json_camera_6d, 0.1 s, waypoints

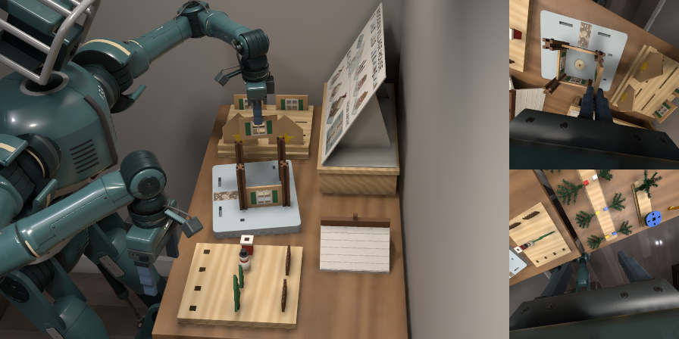R -161 174 1241, 6 80 60, -31 59 -75, 84. L 8 -129 1803, 6 80 60, -6 -60 80, 5. Base. Camera 1202, -6 -80 -60
{"right": {"position": [-0.161, 0.174, 1.241], "rotation": [0.949, 0.141, -0.283, -0.310, 0.587, -0.748], "gripper": 0.084}, "left": {"position": [0.008, -0.129, 1.803], "rotation": [-0.997, 0.079, -0.010, -0.056, -0.599, 0.799], "gripper": 0.005}, "base": [0.000, 0.000, 0.000]}

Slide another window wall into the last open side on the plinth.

{"right": {"position": [-0.161, 0.173, 1.240], "rotation": [0.949, 0.140, -0.283, -0.310, 0.587, -0.748], "gripper": 0.084}, "left": {"position": [0.010, -0.113, 1.817], "rotation": [-0.997, 0.078, -0.005, -0.051, -0.598, 0.800], "gripper": 0.000}, "base": [0.001, 0.000, 0.000]}
